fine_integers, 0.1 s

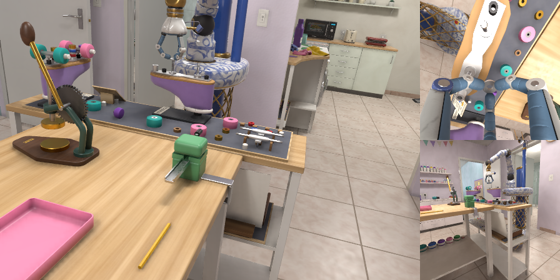R 485 47 1024, 0 2 -100, 100 -7 0, 20, tips 0 -19 132, 15 9 132, -16 9 132. Base. Camera 1644 563 1246, -88 -26 -39, -32 94 10
48548,4720,102441,-22878,-21337,-263,2037,0,-1903,13189,1529,861,13197,-1562,889,13219,0,0,0

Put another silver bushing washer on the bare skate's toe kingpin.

45587,3338,103967,-21585,-22702,-129,580,0,-1487,13001,948,576,12881,-1008,575,12867,-1,-3,3
